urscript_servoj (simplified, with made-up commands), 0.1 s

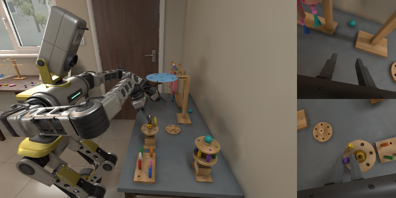R joints 101 15 -87 99 -104 91 84, 474 2 138, 42 -1 -91, -1 -100 0, 15. L joints 86 62 -91 111 -135 64 68, 558 289 78, 72 9 -69, 13 -99 0, 42. Torso joints 237. Base. Camera 527 -586 513, -9 90 -42, 100 9 -1
right: servoj([1.7544, 0.2640, -1.5245, 1.7207, -1.8140, 1.5921, 1.4598])
right: rq_move(220)
left: servoj([1.5063, 1.0784, -1.5870, 1.9417, -2.3613, 1.1255, 1.1890])
left: rq_move(157)
set_torso([0.237])
set_base([0.000, 0.000, 0.0000])

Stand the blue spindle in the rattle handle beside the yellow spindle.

right: servoj([1.7576, 0.2634, -1.5218, 1.7190, -1.8106, 1.5950, 1.4581])
right: rq_move(194)
